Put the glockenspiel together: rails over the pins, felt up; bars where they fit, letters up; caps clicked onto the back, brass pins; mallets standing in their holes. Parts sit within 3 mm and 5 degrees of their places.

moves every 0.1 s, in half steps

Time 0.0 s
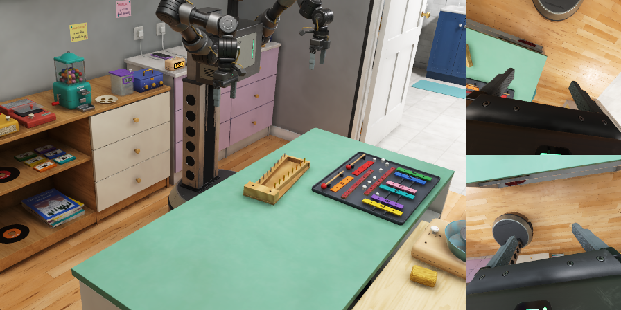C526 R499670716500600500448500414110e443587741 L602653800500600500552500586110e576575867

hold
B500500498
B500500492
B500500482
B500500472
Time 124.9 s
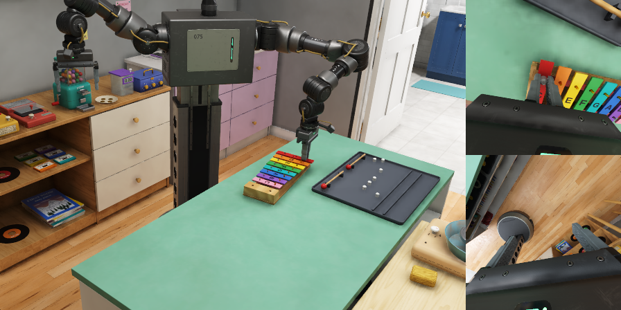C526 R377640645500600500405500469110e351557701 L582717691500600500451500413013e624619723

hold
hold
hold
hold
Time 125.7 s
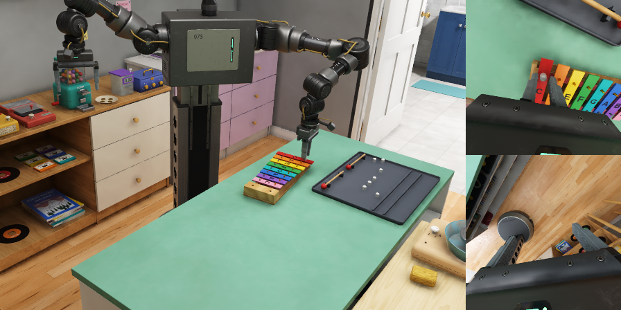C526 R377640645500600500405500469110e351557701 L582713691500600500451500413028e625616724

L565444520500490500500
L594462531500480500500e542468589
L610482536500470500500
L619498538500464500500
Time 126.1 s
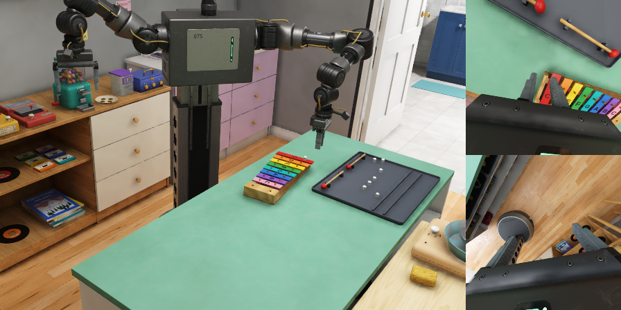C526 R376640645500600500405500469110e351556701 L598705696500600500462500408028e632611739

L620500537500460500500
L618500536500460500500
L618500536500460500500
L619500538502462499500
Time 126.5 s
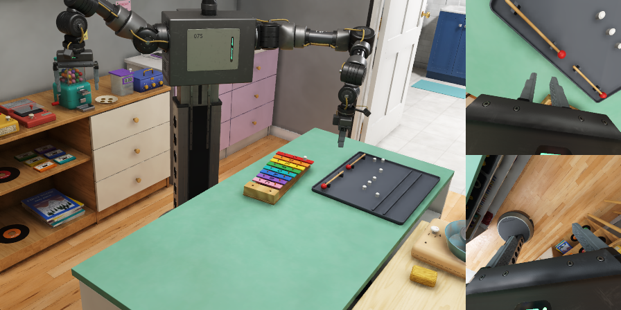C526 R376640645500600500405500469110e351556701 L621705703499600500487500401028e636612756

L621500539501460497500
L618500536501462497500
L618502536499462498500
L615508536500466500500e499502519
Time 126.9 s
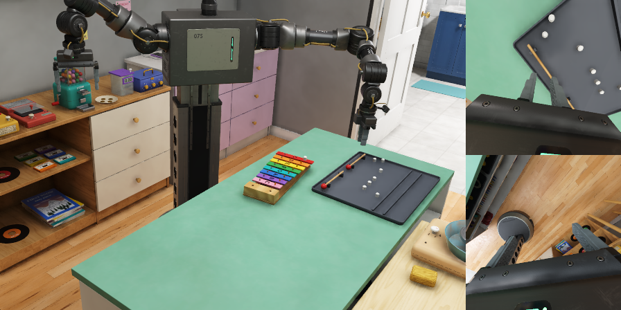C526 R377640645500600500405500469110e351556701 L644705710500600500513500401028e637613766

L607520533500470500500e499504503
L575542522499482498500
L541560511501492497500
L514558504501498497500
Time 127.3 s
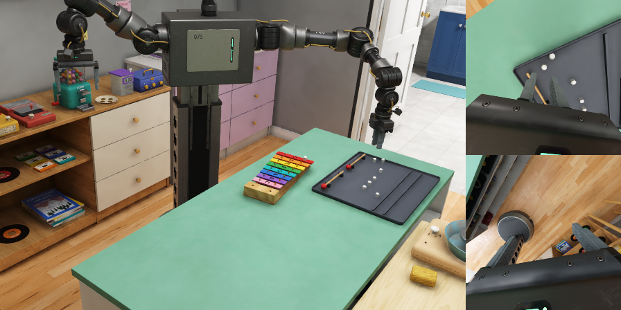C526 R377640645500600500405500469110e351557701 L659711715499600500527500404028e637616765

L502538499
L499520498
L500508500
L500504500
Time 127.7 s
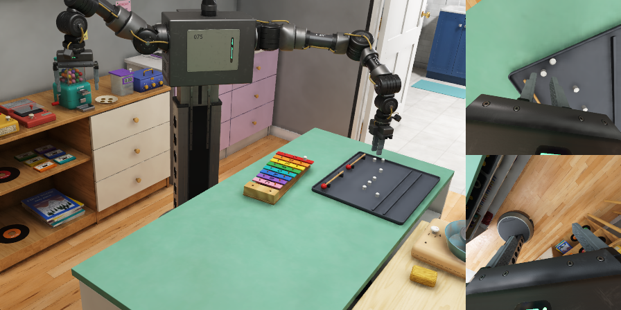C526 R376640645500600500405500469110e351557701 L660718715500600500528500404028e637618763

hold
hold
hold
L497510499
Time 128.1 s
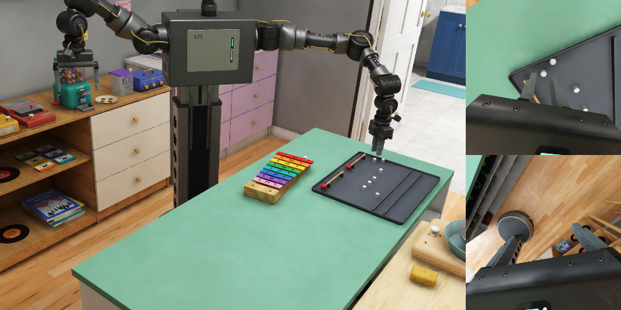C526 R377640645500600500405500469110e351557701 L660718715500600500527500404028e637618763

L499524498
L500534500
L500536500
L500528500
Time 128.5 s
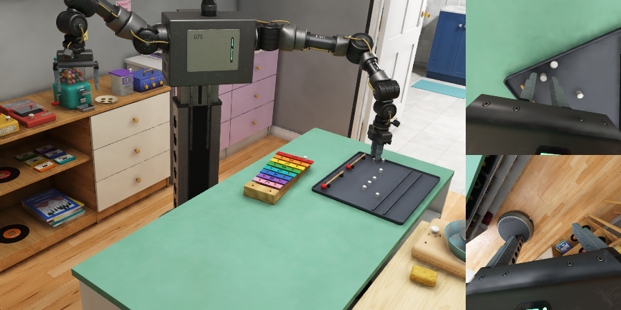C526 R377640645500600500405500469110e351557701 L660724715500600500527500404028e637621761

L500520500
L500512500
hold
hold
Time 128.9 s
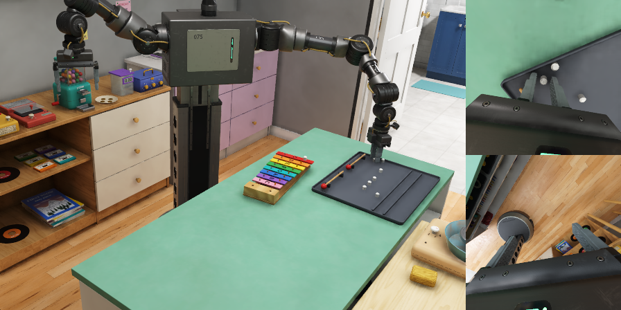C526 R377640645500600500405500469110e351557701 L660727715500600500527500404028e637622760

L500500500
L500500500500500500472
hold
hold
hold
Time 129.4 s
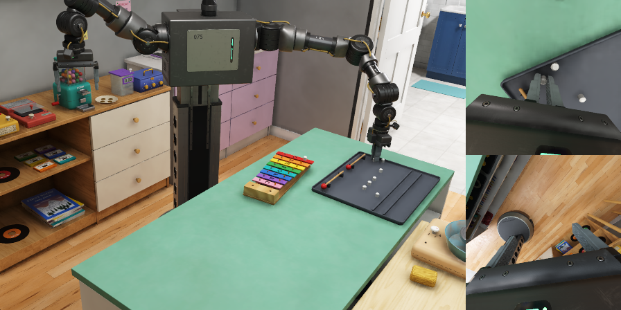C526 R377640645500600500405500469110e351557701 L660727715500600500527500404013e637622760

hold
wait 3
L500480500
L500456500
L494422497500504500500
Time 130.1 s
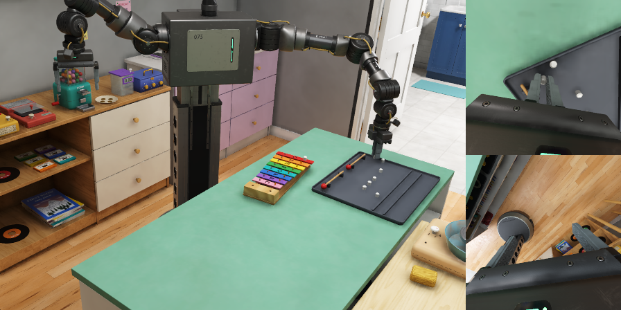C526 R377640645500600500405500469110e351557701 L660722715500600500527500404013e637620761

L484406496500508500500
L453410483500516500500e501458522
L421430471501524502500
L396460460503532501500
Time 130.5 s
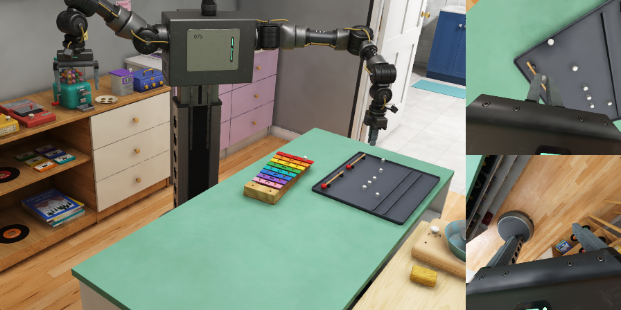C526 R377640645500600500405500469110e351556701 L650706711501600499516499401013e637613766

L386484457501534502500
L382500455501536502500
L382502455501534502500e494490446
L379500454500534500500
